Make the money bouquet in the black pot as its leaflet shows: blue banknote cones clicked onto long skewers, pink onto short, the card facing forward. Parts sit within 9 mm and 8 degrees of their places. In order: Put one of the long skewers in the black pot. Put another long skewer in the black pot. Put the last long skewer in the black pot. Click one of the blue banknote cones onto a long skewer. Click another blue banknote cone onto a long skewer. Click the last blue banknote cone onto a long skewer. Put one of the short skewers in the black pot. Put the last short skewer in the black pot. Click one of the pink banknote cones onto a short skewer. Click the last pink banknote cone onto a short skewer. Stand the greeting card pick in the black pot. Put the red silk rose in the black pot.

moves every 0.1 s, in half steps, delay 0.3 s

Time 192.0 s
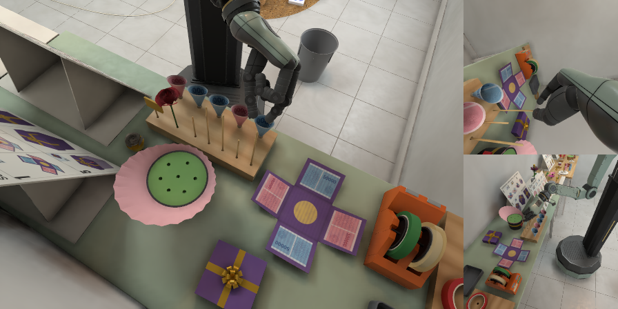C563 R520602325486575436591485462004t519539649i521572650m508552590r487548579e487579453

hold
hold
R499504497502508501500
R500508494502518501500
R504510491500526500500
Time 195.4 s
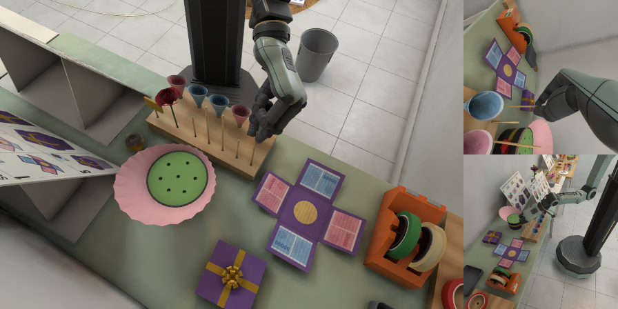C563 R519610319457576452561485422000t519546649i522565651m508552584r487549574e492578448

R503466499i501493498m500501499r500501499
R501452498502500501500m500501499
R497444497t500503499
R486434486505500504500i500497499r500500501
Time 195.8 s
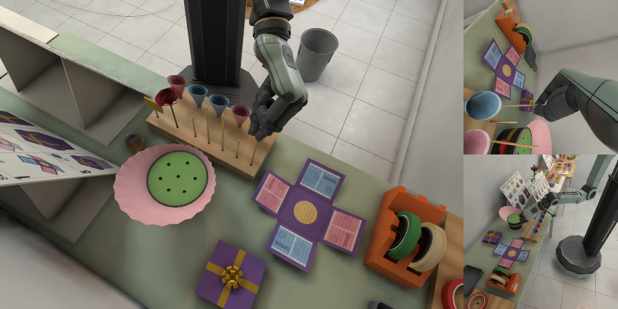C563 R519608319457576452561485422000t520549648i523562650m508552582r487549572e492578448

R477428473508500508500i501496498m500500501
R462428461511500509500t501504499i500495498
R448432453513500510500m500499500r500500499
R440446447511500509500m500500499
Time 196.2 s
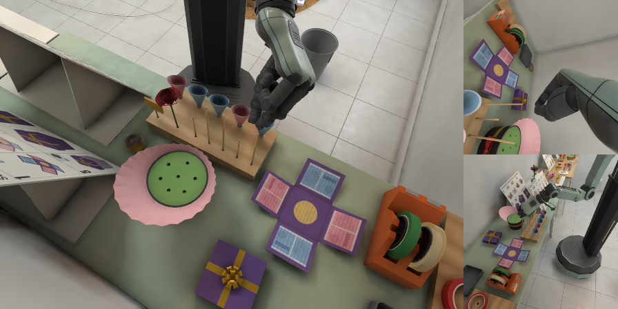C563 R517595317455576453562489422000t519549648i522562650m508553581r487550572e494577444

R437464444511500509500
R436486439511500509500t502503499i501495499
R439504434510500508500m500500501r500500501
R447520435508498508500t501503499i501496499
